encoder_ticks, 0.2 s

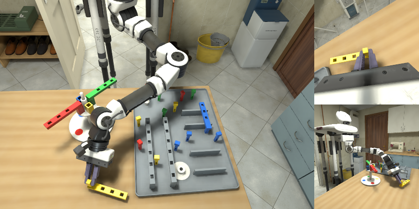R joints -40 84 94 96 126 53 135, 909 -129 50, 64 -25 -73, -36 -93 0, 13. Torso joints 658. Base. Camera 1158 36 761, -62 11 -78, 10 99 5
1591,2999,3114,3135,3478,2650,3582,13,658,0,0,2048

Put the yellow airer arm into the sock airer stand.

1619,3026,3100,3113,3432,2722,3548,0,658,0,0,2048
